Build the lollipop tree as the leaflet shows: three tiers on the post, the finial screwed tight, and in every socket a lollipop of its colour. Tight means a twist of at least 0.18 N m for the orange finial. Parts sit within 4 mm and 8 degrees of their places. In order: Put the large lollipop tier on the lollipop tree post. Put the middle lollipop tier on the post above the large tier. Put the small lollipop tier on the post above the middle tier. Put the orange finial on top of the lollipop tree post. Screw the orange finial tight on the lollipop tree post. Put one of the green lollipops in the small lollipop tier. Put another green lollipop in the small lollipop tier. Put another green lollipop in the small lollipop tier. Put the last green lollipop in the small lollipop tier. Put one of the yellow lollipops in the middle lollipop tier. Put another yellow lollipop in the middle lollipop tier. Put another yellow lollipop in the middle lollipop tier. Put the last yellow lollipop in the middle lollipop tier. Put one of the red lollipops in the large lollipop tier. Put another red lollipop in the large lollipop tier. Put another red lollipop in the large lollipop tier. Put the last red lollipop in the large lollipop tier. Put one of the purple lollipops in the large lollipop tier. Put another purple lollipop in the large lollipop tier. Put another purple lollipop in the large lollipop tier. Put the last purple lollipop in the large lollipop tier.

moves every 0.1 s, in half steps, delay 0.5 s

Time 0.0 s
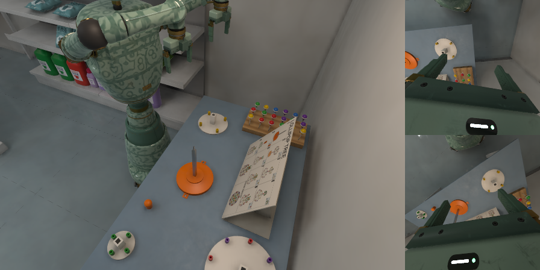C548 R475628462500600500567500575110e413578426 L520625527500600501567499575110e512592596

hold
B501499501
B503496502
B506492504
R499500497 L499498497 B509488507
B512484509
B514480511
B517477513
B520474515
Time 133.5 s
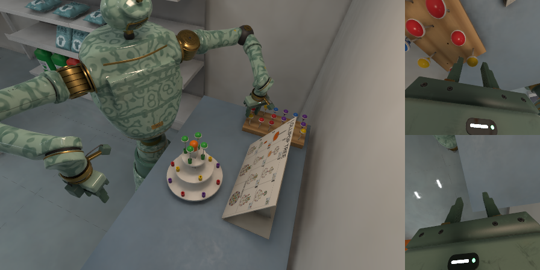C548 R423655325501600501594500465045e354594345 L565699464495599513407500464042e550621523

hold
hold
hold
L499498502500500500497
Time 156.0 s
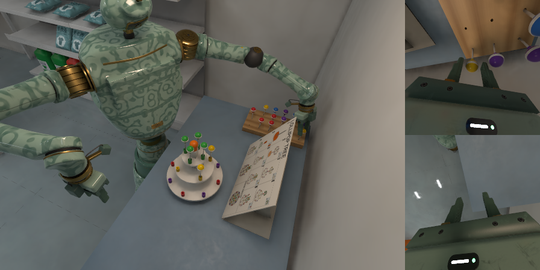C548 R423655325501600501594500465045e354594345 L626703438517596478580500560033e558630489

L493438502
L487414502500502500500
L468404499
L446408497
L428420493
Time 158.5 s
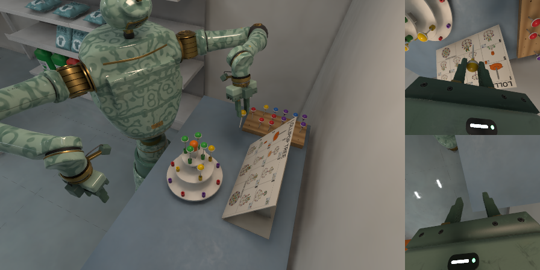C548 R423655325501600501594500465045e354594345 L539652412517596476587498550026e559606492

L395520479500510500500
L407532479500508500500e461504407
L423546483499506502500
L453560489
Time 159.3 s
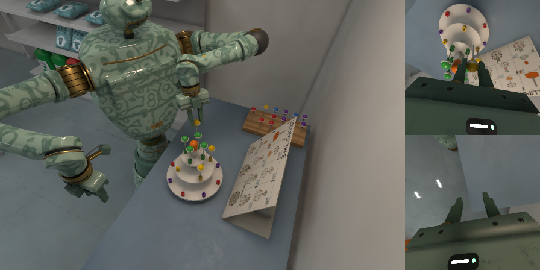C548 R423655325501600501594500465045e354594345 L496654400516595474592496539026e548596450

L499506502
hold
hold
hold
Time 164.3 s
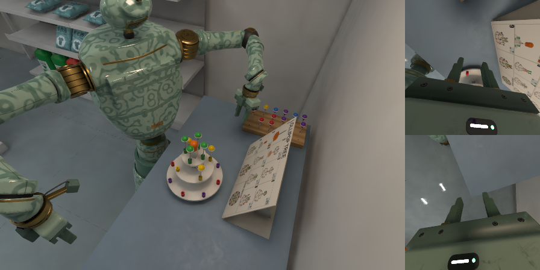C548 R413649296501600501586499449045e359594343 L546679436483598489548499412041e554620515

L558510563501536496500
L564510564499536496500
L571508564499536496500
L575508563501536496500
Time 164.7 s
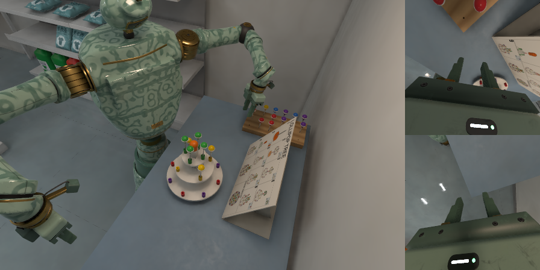C548 R413649296501600501586499449045e359594343 L556682450482598494522498403041e550617524

L578510562501536496500
L574512561499534496500
L560516551499528496500
L542520536499520496500
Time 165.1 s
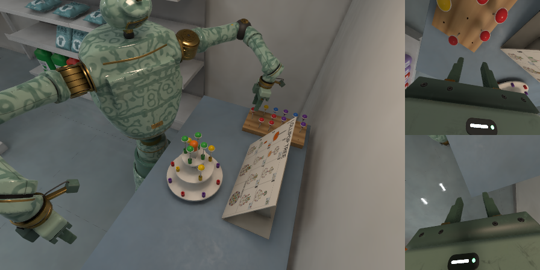C548 R413649296501600501586499449045e359594343 L568684464483599500495499400041e547615529

L521526518501510498500
L504528506
L498518499
L498506499
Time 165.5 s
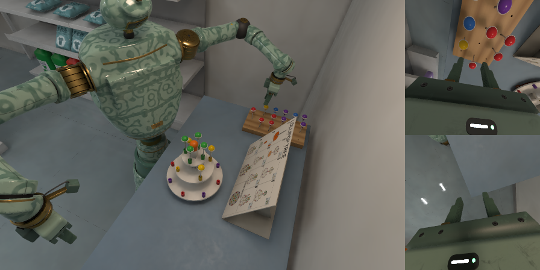C548 R413649296501600501586499449045e359594343 L583686477485599504471499404041e547615530

hold
hold
hold
hold
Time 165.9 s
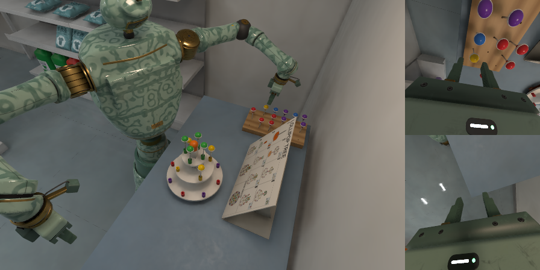C548 R414649296501600501586499449045e359594343 L590692484487599506460500408041e547616529

hold
R499500502
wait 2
L494508498
L488518498
L487534500500502500500
L489544500
L492540499
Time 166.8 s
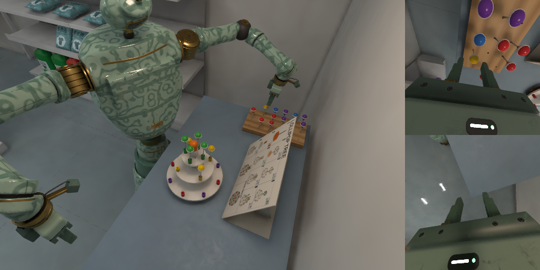C548 R414649296501600501586499450045e358594343 L590693483487599506460500408041e547616529

L496526501
R498500499 L497512501
hold
L499500502
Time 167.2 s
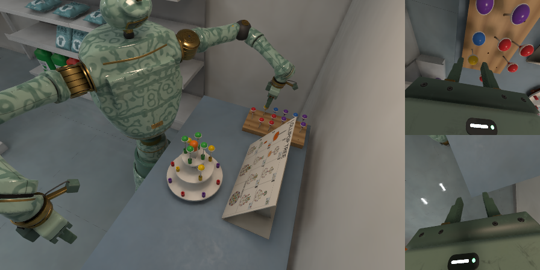C548 R414649296501600501586499449045e358594343 L589696483487599506460500409041e548617528

L499500502500500500482
hold
L500498500
hold
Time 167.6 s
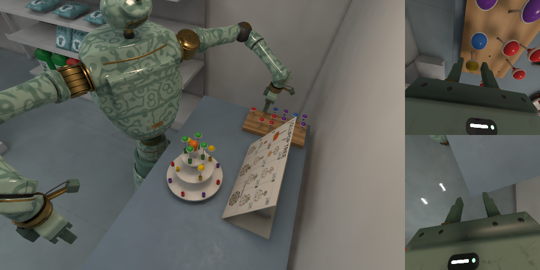C548 R414649296501600501586499450045e358594343 L587703483487599506459500409041e548618527

L500496500
L500484500
L500468500
L499450502
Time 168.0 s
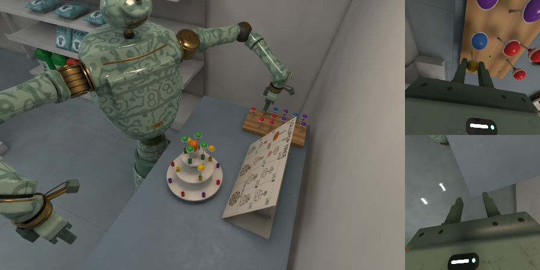C548 R413649296501600501586499449045e358594343 L587704483487599506459500409026e548618527

L502440501
L502452494500504500500
L499466485500508500500
L492464463500516500500
L482454443500526500500
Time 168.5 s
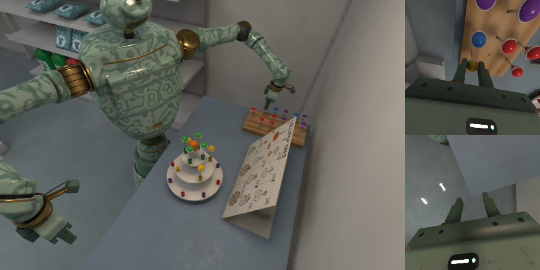C548 R413649296501600501586499449045e358594343 L587700483487599506459500409026e548617528

L474448425498532499500
L469446415498536499500
L468448412500538500500
L468450412500538500500e530504441
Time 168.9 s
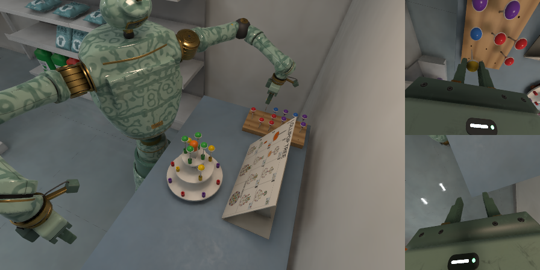C548 R413649296501600501586499449045e358594343 L588690482488599506456500410026e547615530

L466452411499538502500e527500435
L466454411499538502500
L468462412499536502500
L469468408497536501500
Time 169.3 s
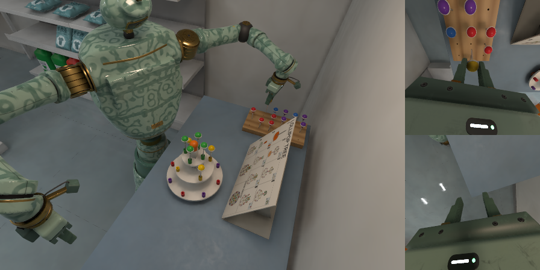C548 R413649296501600501586499449045e358594343 L583679466490599507437499422026e550617524

L468474406497538501500
L469478404498538499500
L471482404498538499500
L469486404499538502500
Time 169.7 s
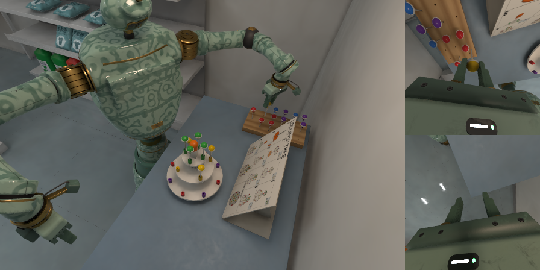C548 R413649296501600501586499449045e358595343 L576668446492599510417499444026e556618509

L471490403497536501500
L472492401498536499500
L469494402498538499500
L469494402497538501500
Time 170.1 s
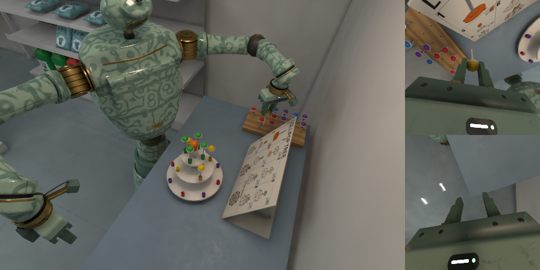C548 R413649296501600501586499449045e358595343 L569662425494599511405498470026e560618490

L466494405497538501500
L462494410498536499500
L456492414498536499500
L448490420497538501500
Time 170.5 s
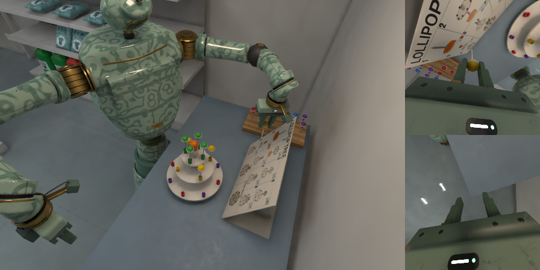C548 R413649296501600501586499449045e358595343 L563660403497599513400497498026e558618468

L439488427496538501500
L430486434496538501500
L419480447498536499500
L408476461498536499500
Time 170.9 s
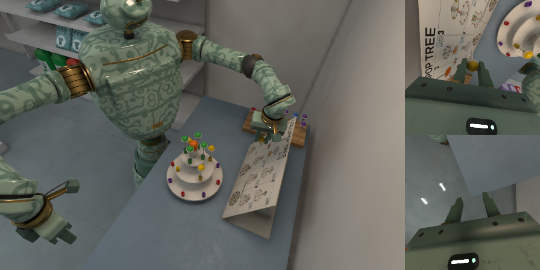C548 R413649296501600501586499449045e358595343 L555658382499599513404496526026e549618446

L401476475499534502500
L396476488499530502500
L393476497500528500500
L391478501500528500500
